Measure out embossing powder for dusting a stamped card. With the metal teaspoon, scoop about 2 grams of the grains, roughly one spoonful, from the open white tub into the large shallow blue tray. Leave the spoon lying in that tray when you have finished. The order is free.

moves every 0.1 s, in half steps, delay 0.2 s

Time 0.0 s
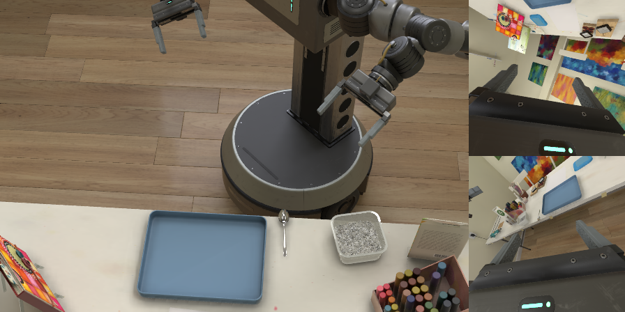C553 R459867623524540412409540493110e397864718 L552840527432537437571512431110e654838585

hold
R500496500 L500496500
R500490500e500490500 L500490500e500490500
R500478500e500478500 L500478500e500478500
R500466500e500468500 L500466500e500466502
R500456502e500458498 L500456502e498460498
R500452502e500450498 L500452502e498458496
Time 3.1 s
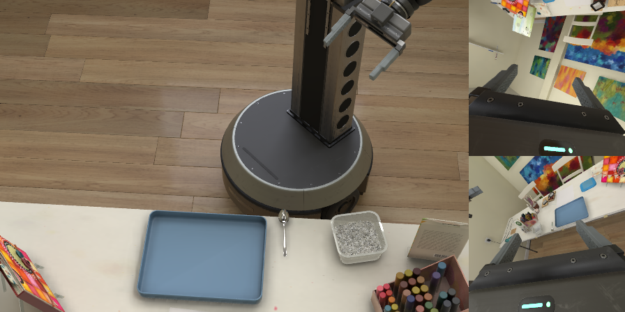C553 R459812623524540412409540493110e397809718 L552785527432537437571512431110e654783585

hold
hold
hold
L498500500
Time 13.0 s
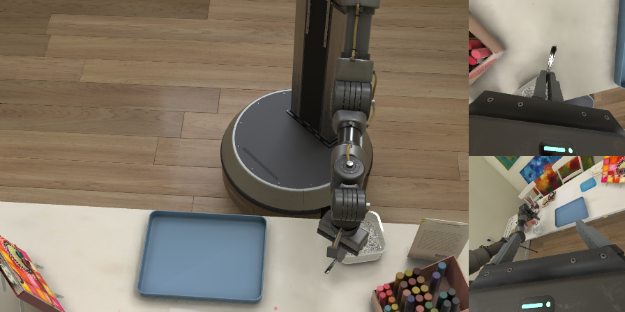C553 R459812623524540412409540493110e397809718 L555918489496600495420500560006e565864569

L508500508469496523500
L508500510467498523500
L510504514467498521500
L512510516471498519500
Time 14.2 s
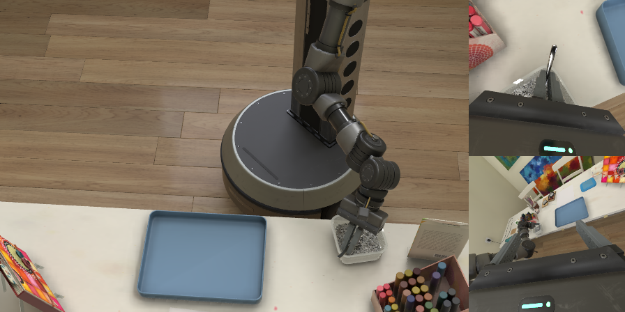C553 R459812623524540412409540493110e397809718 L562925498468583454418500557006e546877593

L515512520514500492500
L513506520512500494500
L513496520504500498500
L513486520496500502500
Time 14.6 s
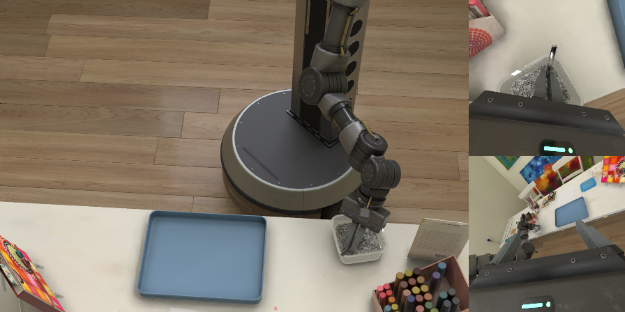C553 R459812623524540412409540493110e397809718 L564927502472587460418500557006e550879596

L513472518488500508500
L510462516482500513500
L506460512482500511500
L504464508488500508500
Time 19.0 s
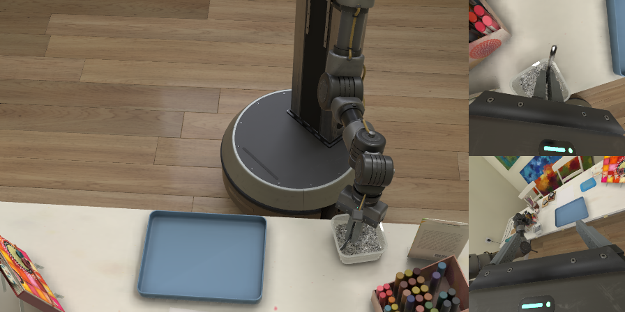C553 R459812623524540412409540493110e397809718 L563914500483595475418500557006e561878589

L478502495502502500500
L454502491504504498500
L436502488506506496500
L416504485506508494500
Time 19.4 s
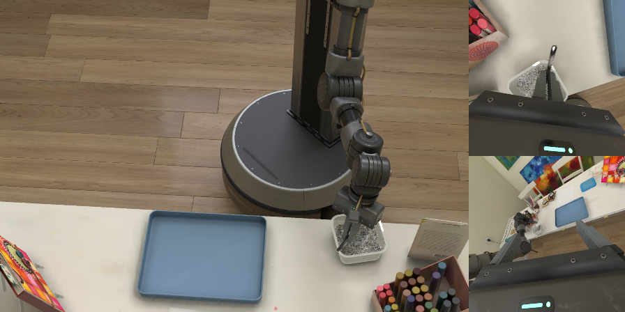C553 R459812623524540412409540493110e397809718 L560915500482595476419500558006e560878589

L405506483506508494500
L401506483506508496500
L399504483506508498500
L399502483502510500500
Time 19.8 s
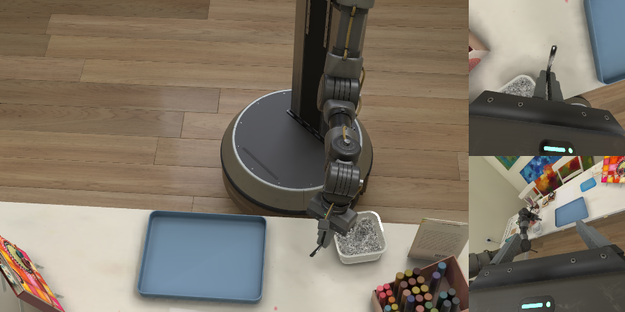C553 R459812623524540412409540493110e397809718 L543916497486597481422501562006e559875585

L399500483498510502500
L400498485496508504500
L396498485494508506500
L395498483494508506500
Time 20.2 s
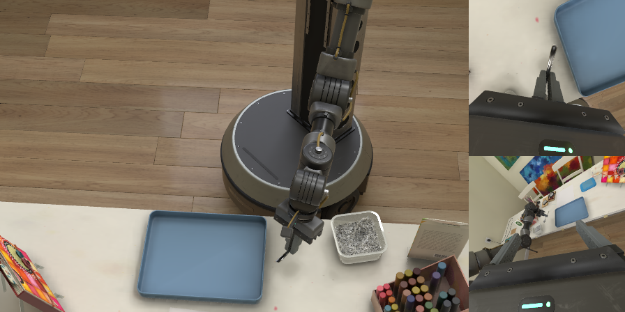C553 R459812623524540412409540493110e397809718 L524916494485597483426500567006e553870579

L395498483494508506500
L397498483494508506500
L398498485492510508500
L400498485492510508500
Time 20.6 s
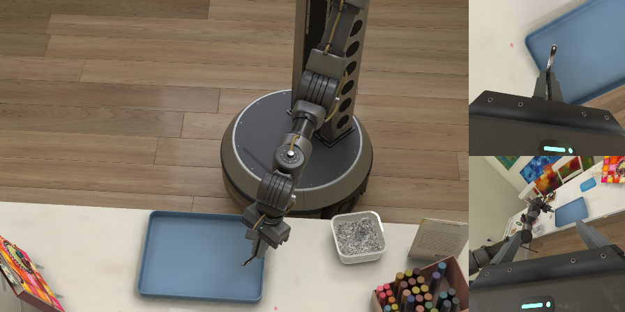C553 R459812623524540412409540493110e397809718 L503916490480596480429500570006e544863574

L400496485492508508500
L408496485490506510500
L416496487484506516500
L430496492479504525500
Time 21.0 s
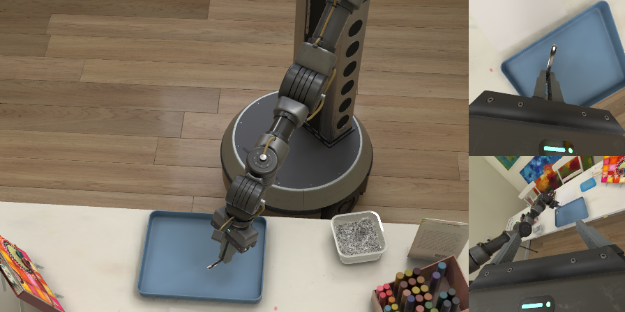C553 R459812623524540412409540493110e397809718 L483916488474594477433500575006e534852568

L442494496473502533500
L462494501467502537500
L478490505465500541500
L494488510463500541500
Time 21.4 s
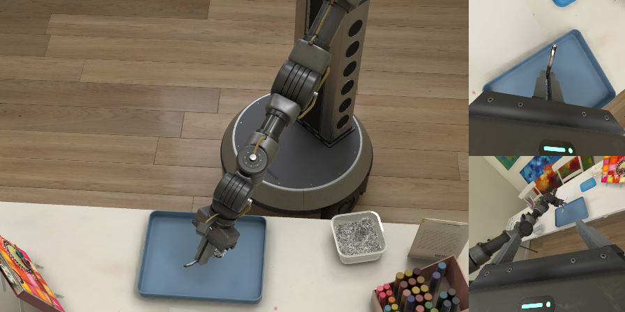C553 R459812623524540412409540493110e397809718 L470915486458584465435500576006e530850570

L508486512463500543500
L518488515465500541500
L525488519465500541500
L525490519467500539500
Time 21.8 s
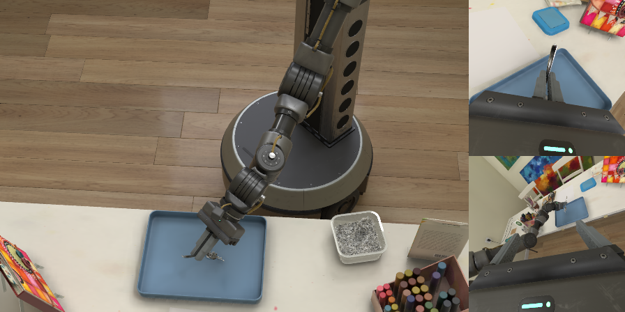C553 R459812623524540412409540493110e397809718 L469913488438559448436500576006e535866584

L525492517471500535500
L518496513479500525500
L514498510486500516500
L506498506492500508500
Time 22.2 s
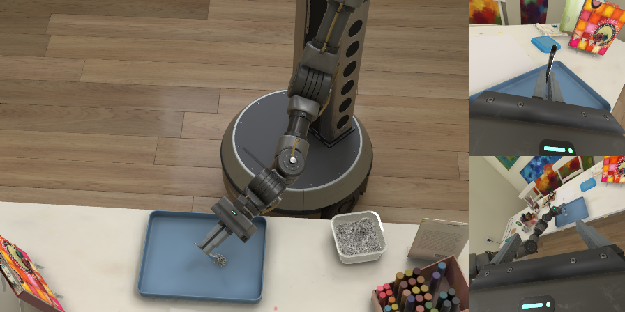C553 R459812623524540412409540493110e397809718 L473911492427529438435500576006e542875593

L504500502
hold
hold
hold
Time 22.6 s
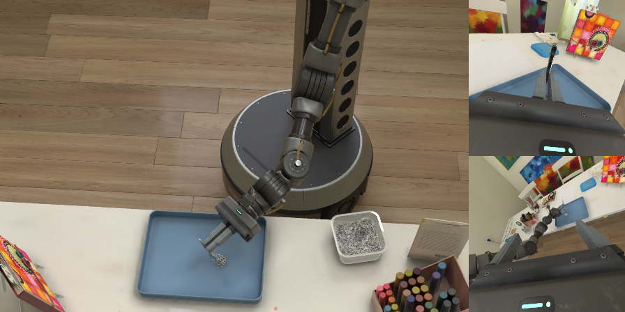C553 R459812623524540412409540493110e397809718 L474911493426524437435500576006e543876593

L500500502504502494500
L498502506506506484500
L498504514511514472500
L499508520517518459500
L501512524521522451500
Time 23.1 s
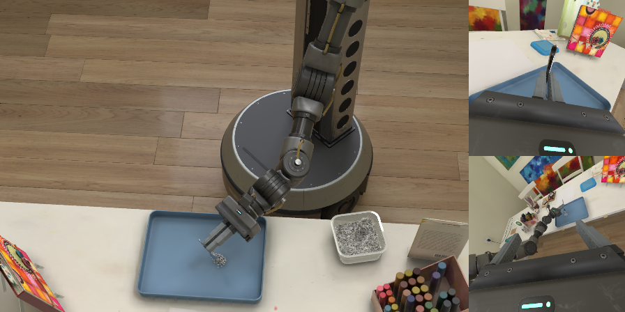C553 R459812623524540412409540493110e397809718 L474911493426528439437501577006e544876593

L503516526520524447500
L505518528520524447500e493478468
L507522534520524447500
L509526536522524447500
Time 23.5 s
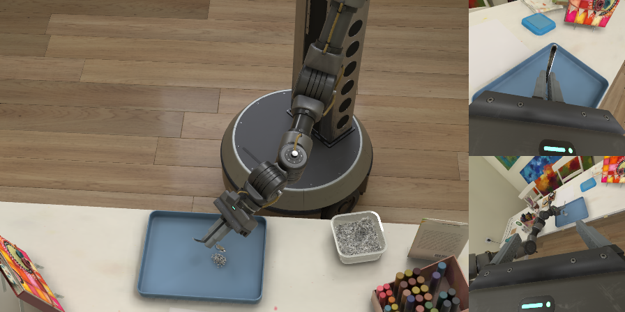C553 R459812623524540412409540493110e397809718 L474914497432557454450509586006e544875590

L513530538522524445500
L515536540522524445500
L519542541522524447500
L523546543520524447500
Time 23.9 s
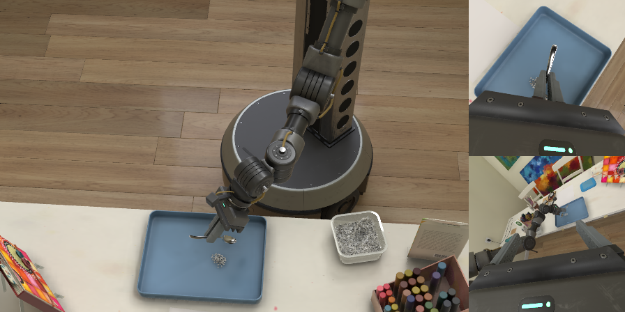C553 R459812623524540412409540493110e397809718 L476919505455586476471511595006e541867581

L527546543521522449500
L527544539519520455500
L525538531515516464500
L517532522509510476500
